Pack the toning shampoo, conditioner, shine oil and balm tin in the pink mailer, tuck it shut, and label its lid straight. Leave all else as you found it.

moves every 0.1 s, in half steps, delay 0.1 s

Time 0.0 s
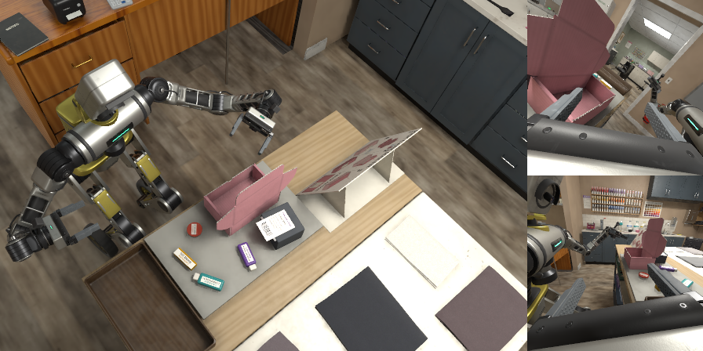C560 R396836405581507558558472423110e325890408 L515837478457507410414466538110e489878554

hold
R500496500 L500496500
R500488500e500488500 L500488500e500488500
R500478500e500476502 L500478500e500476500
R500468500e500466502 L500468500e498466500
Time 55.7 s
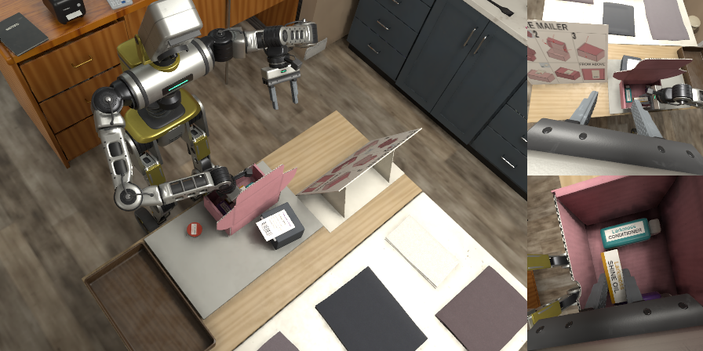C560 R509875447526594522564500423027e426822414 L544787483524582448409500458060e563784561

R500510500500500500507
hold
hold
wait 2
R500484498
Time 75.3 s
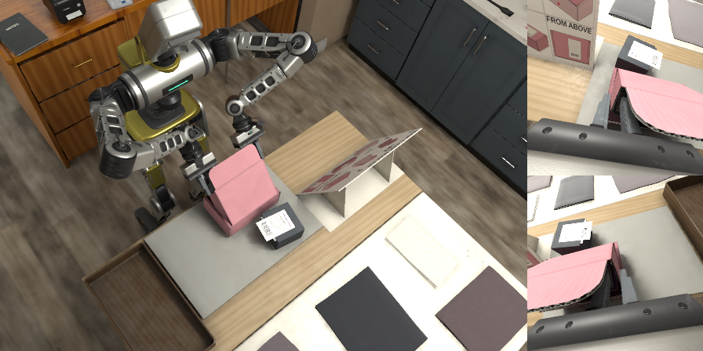C560 R487841434544575450422504437018e425763411 L529840466542575448424498435018e556763530

R494482522529504494500 L554460507506508523500e527520633
R501490516533502493500 L563474491506512527528e520534616
R503494512537504493500 L554496474504520526500e510530573
R499494510539504493503 L537514461500524526522
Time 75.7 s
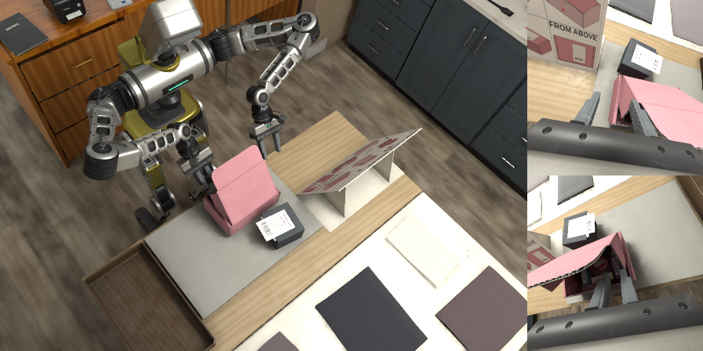C560 R487838438547582468421523443018e414764408 L540835464522583449420486442052e561768553

R493494507537504491500 L524526454498526526500
R490492505535504491500 L512530449498526524510
R484492503537504491500e422522495 L499528442500526524500
R480492500537504491506e422520501 L485526437500526526500
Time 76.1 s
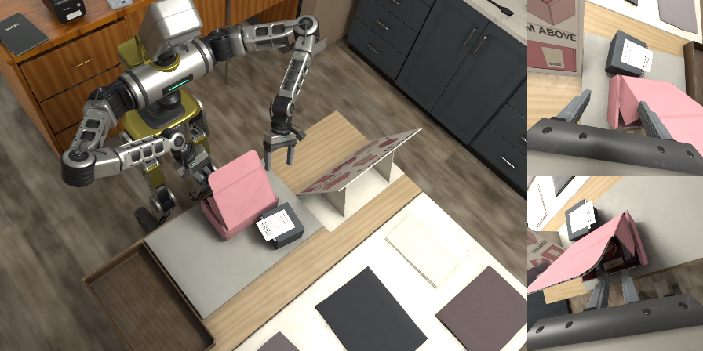C560 R485837439552585490422543454021e398769406 L544840454495584446415469458083e562773550

R474492498537504489500 L469524433502524528500
R472490496537504489504 L460522432504522528500
R470490494537502491500 L454526426504522526500
R470490494535502491503 L452524426504522526503
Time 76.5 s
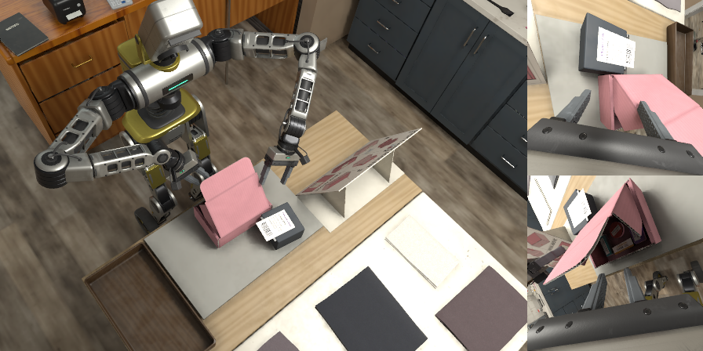C560 R479835439558581509424557469031e384774408 L537844441471582450417453471084e563779539

R470488495535504489500 L457518434504522526500
R472486496535504489503 L461514443502520524500
R476488494537504491500 L472510455500514518500
R480488494537504491500 L482508472501508512500
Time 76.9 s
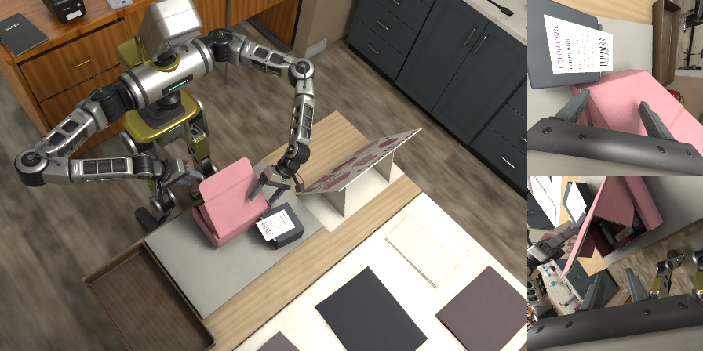C560 R473832437565569530429570491037e365784414 L527848426447575459424437483086e558792519

R488486499535502489500 L491504487499504506500
R496486500535502487503
R504486498535504487500 L502500500500500500500
R510484497535504489500 L502500500
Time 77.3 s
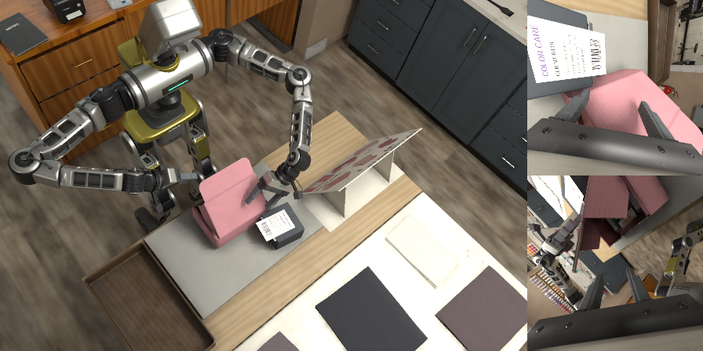C560 R471829437571555543435576510040e361788417 L526849424444573460425435485086e557794517

R514484499535504489500
R518484500535504487500
R520484498535504485500
R522484498535504487500
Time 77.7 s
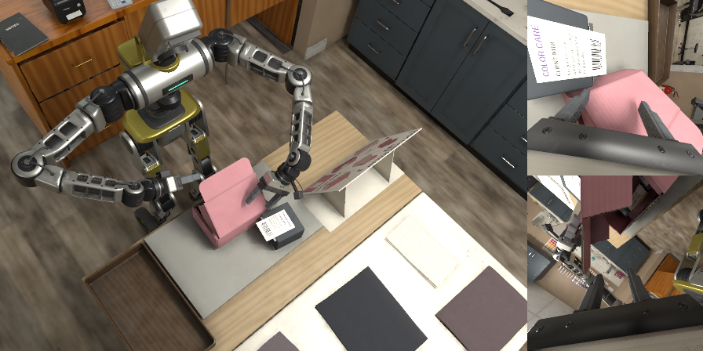C560 R475826436577535553443576532040e362790416 L526849424444573460425435485086e557794517

R520486498535504487500
R518486498531504489500
R512488497523502492500
R508492499515502493500
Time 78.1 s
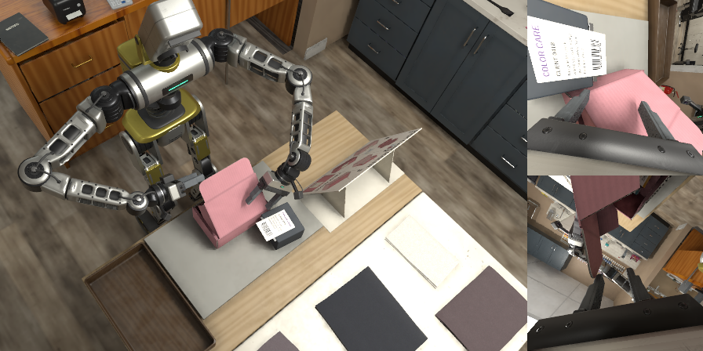C560 R479822435581513557451570552040e366794414 L526849424445573460425435485086e557794517

hold
R502500500
hold
R500500500
R500500500502500500497
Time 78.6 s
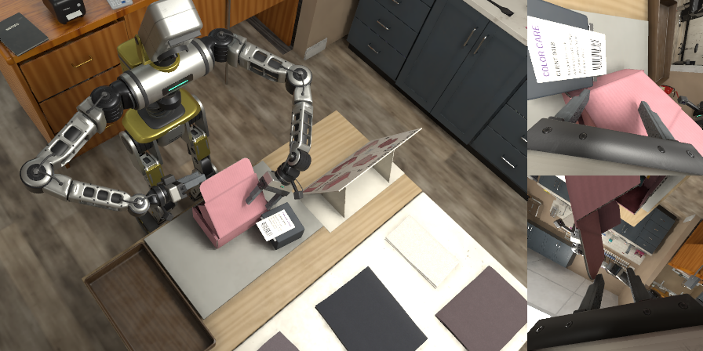C560 R480822435582510557453569555040e366795414 L526849424444573460425435485086e557794517

R508498499502502502500 L494502496
R520498496504504502490 L489506489
R535496491508506505500 L480510478502502500500
R543496488509508507497e532496483 L471514467
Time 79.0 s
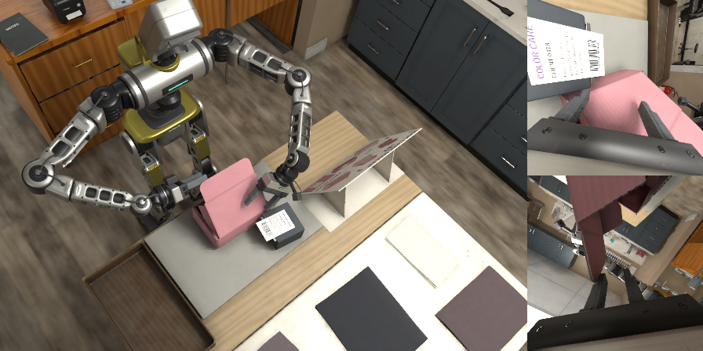C560 R484821434583510555453566559029e369795412 L524850422445573461425435485086e556795514

R539498489507508507500e529492484 L461520461502502502500
R533506491505506506500 L461524461502502504500
R527512494503504506500 L461526461504504504500
L459526460
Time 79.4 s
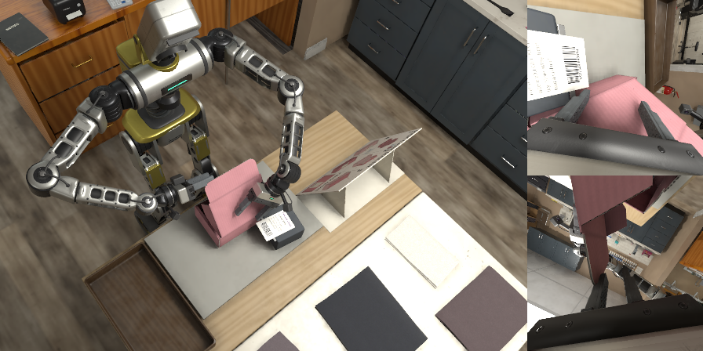C560 R488819433585509552455564562026e372794410 L517852414443573462425435486086e551797506

L462524469504502502500
L470520473502504502500
L481516484500504500500
L486510497
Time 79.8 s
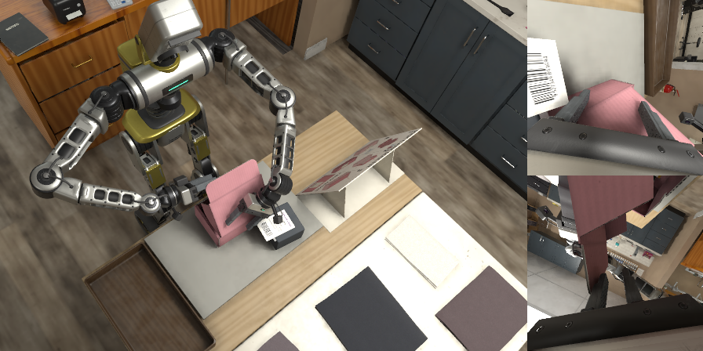C560 R491821433585511552454562563026e374794409 L510857407442573465426434487086e543801497

L490506501
hold
L498502502498502500500
R498500500500500500474
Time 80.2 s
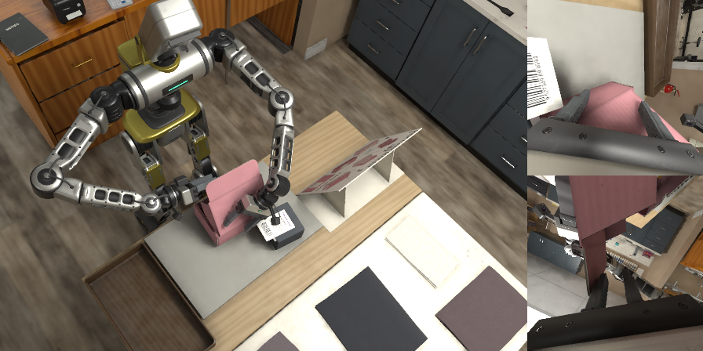C560 R490821433585511552454562563026e374794410 L509858407442573464426434487086e543801497

hold
hold
R500500500 L500502502
hold
R500502502496500496500
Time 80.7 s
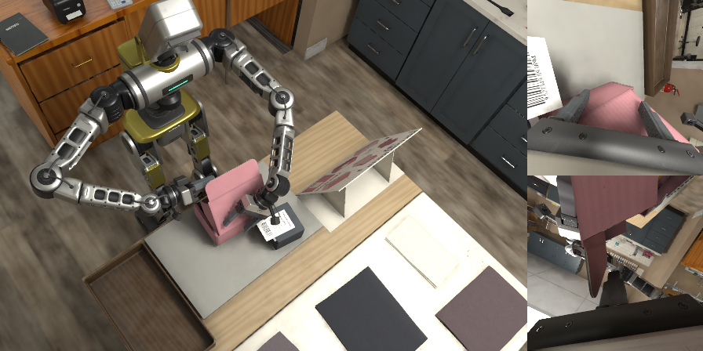C560 R490821433585511552454562563000e374794410 L508858407442573464426434488086e543801497

R498504504489500491500
R493508507481500486500
R491512509475500482500
R493514509472500480500
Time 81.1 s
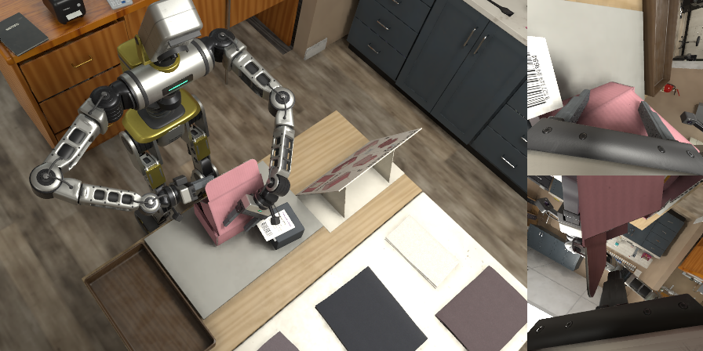C560 R489822434586509551459572556000e372797411 L508858407442573464426434488086e543801497

R493514509470500477500
R493516507470500477500
R493516507472500480500
R495516508472500480500
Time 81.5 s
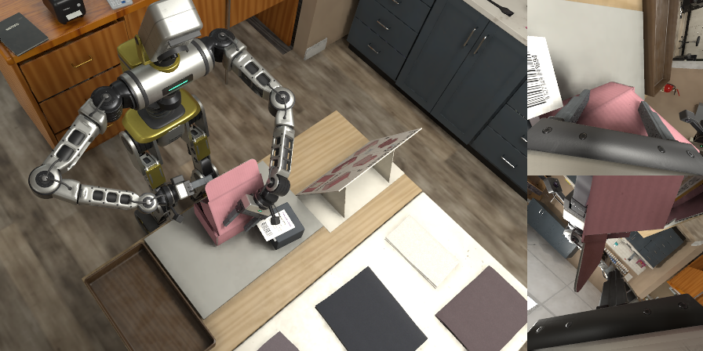C560 R487825436587507549472588538000e371801412 L508858407442573464426434488086e543801497

R496518506472500478500
R498518506470500477500
R498518504470500477500
R498520502472500478500
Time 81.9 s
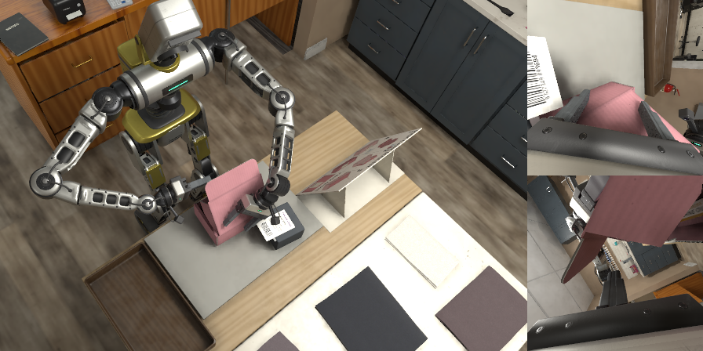C560 R487829437588503548488598516000e370806413 L508858407442573464426434488086e543801497

R498520502472500478500
R500518500470500479500
R502518500470500479500
R502520498472500478500
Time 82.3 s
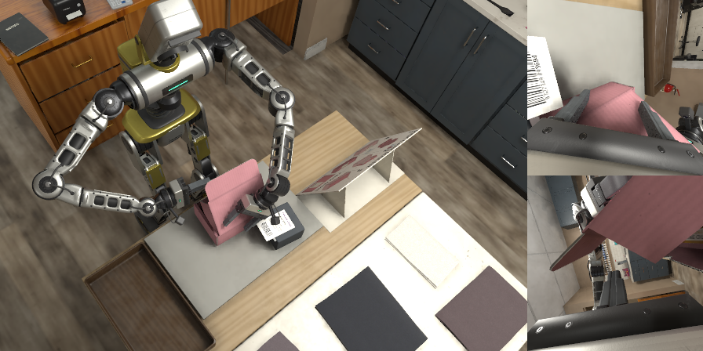C560 R486833437588499548504600494000e370810414 L508858407442573464426434488086e543801497

R502520498472500478500
R502518496472500480500e506516502
R502516496472500480500e510514501
R502512496479500484500
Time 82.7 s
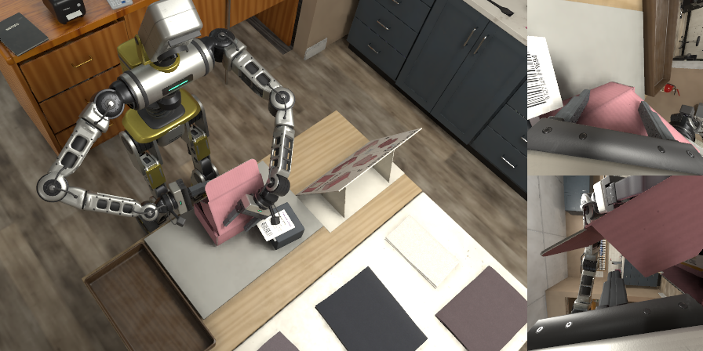C560 R487837437587496548518595475000e371814415 L508858407442573464426434488086e543801497

R502510496487500491510
R502508496
R502508496502500502508
R502510496513500509500 L498500500500502498500
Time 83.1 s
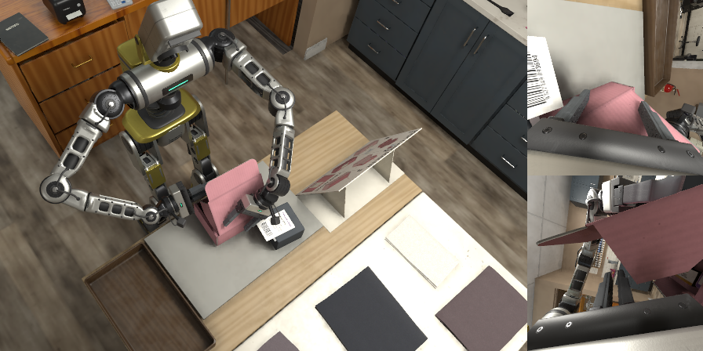C560 R487840436587494549526590465017e373816415 L508858407442573464426434488086e543801497

R502510498523500516500
R502508500528500520500 L500502502
R500506500528500522503 L500502502498502500500
R500504500528500522500
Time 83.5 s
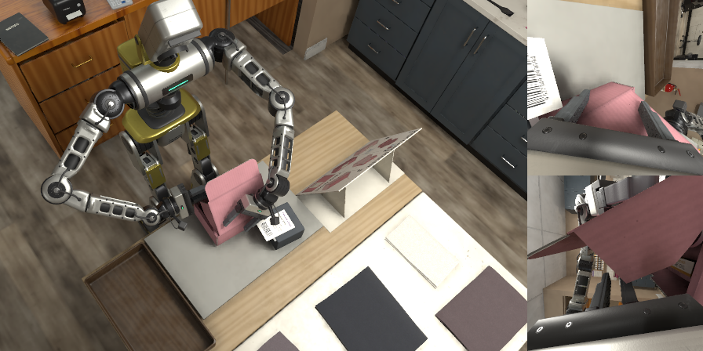C560 R488842435588497548514597481020e373815414 L508858407442573464425435489086e543801497

R500504500528500520503
R500506500528500520500 L500500502500502498500
R500508498528500520503 L500500504498502498500
R500510498526500520500 L498500504496504498500
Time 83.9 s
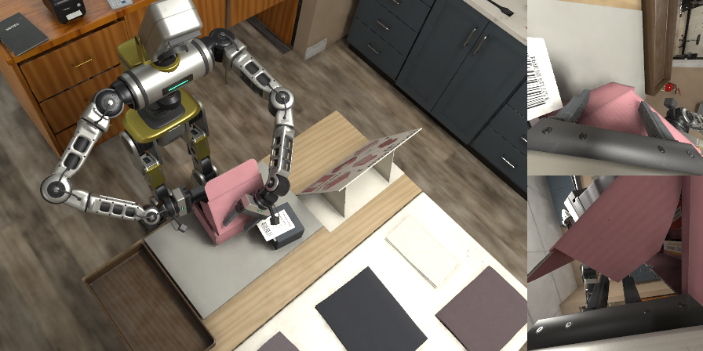C560 R488843435588500548500600500023e374814414 L508858408442573464425435490086e543801497

R500512498526500520500 L500502502496506498500
R502518498528500522500 L498502504496508496500
R502524498528500522500 L498502506492510495500
R498532504526500520500e513496493 L499502508489514493500
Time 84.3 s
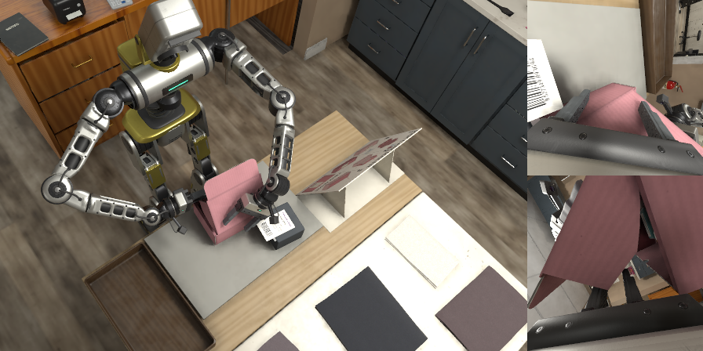C560 R488846435588504548484596521026e375812413 L508858408442573465423436494086e543801498

R496538506525502518500 L497504510485520491500
R494542505521502516500 L495508512483524489500
R492544505515500513500 L495512516481526486500
R494542503511500509500 L495514518481528484500
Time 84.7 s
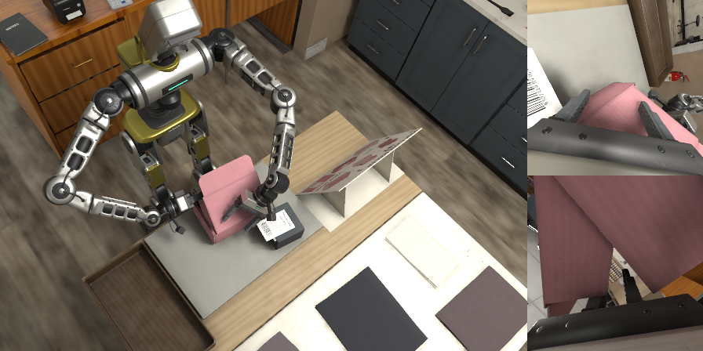C560 R486854438587506549471587540025e377813412 L508858410442572463420442514086e546802501

R494540503509500509500 L494516520483528487500
R494544503509500509500 L493524517489524489500
R492542503507500509500 L493528517493518489500
R488536499503502508500 L495524512495514490500
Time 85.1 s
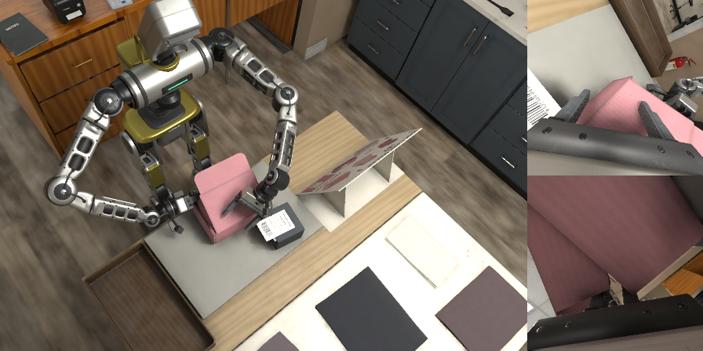C560 R485856440586505550469584545019e377814413 L508857412441571462419451533086e547803503

R478530502 L497522510495514490500
R457520510 L497524512493518487500
R436510517 L495526516489524485500e502502504
R428504518 L495522516485526485500
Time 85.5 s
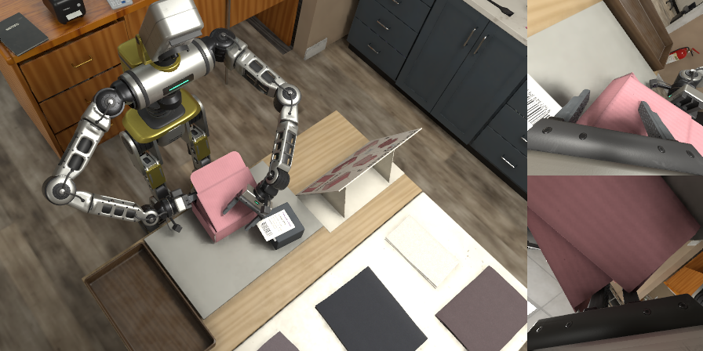C560 R481855442586506550468583546023e371812414 L508860414441572464421457544086e548804504

R432496516 L503514510481524484497
R455484514 L507518511481522484500
R475486512 L511524515483522485500
R489492507 L511528517489518485500
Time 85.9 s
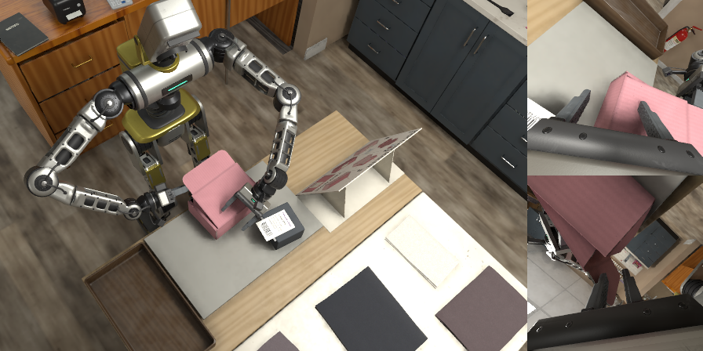C560 R469854445587508549466582546025e362807418 L506859415440571463427470561085e549805506

L511530515495512488500
L511532515499510488500
hold
hold
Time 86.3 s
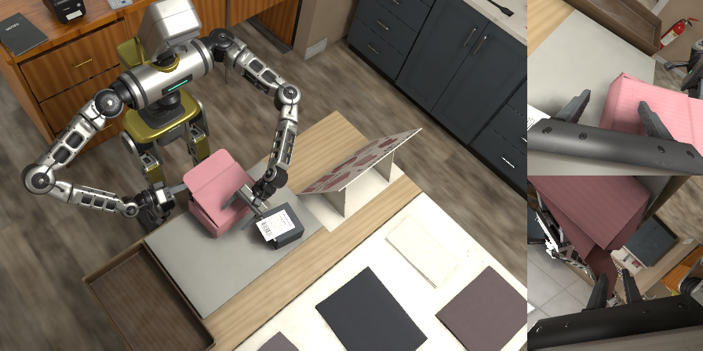C560 R468854445587508549466582546025e362807418 L506859415439570462430475566084e549806506

L513526515
L513516515
L513504511
L509494507
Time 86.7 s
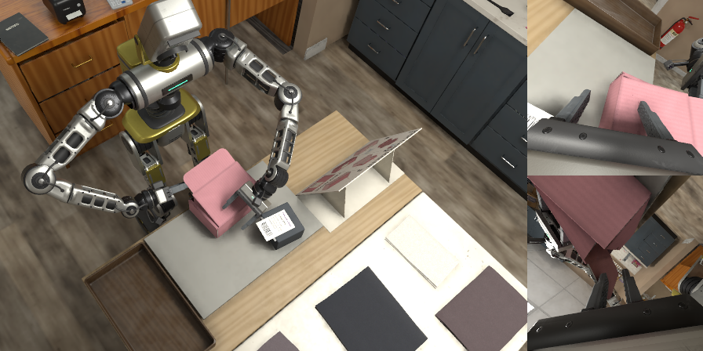C560 R468853446586508550466582546025e362807418 L507859416440571463430475567084e550805507

R500500498 L508488501
R500502500 L508482497
R506506504502504502500 L506480495
R511514511501510506500 L507482493500500500500
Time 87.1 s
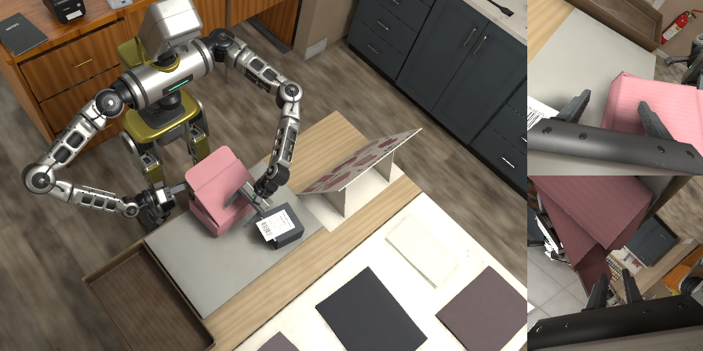C560 R468853445587508549466582546026e362807418 L509856417442573465430477568084e550802506

R520526520501518512500 L507484493
R530536525501524516500 L504484494502498500500
R530534527501524516500 L504488496504494502500
R524530524499520516500 L506492499506492504500
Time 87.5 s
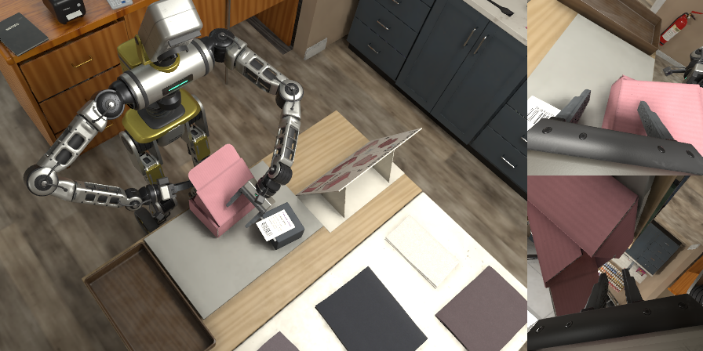C560 R473858449591514539466579551026e363811419 L510852415442573465430477567084e550801506

R520528522499518514500 L506494499506490504500
R520526520501518512500 L506496501506490504500
R518524520501514512500 L504498502508488505500
R517522517499514510500 L506498501509486507500
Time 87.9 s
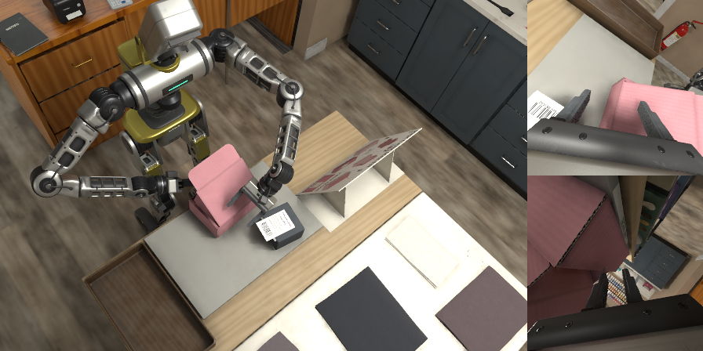C560 R478864454594524525465575556026e362822425 L511851415442573464426472561084e550800506

R517522513499516510500 L506500501509486507500
R520522506501516510500 L508500503513480509500
R526520500499514510500 L510498503517474511500
R531516491499510506500 L512498503517472513500
